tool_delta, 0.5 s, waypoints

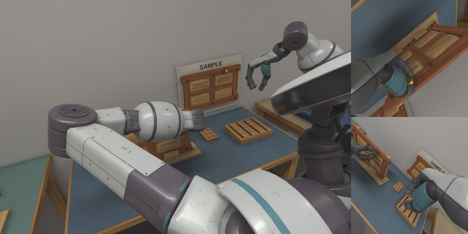R 352 374 884, 0 100 0, -64 1 77, 20, tips 21 38 154, 34 78 155, 9 78 155. L -80 531 878, -38 0 93, 16 -99 6, 27, tips 21 -34 153, 34 -81 155, 9 -82 155. Base. Camera 1610, -4 50 87, 100 9 0

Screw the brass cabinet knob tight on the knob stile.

R501500500500500500501t500500500i500500500m500500500 L501499500500499396510t500504500i500493500m500495500 B500500500
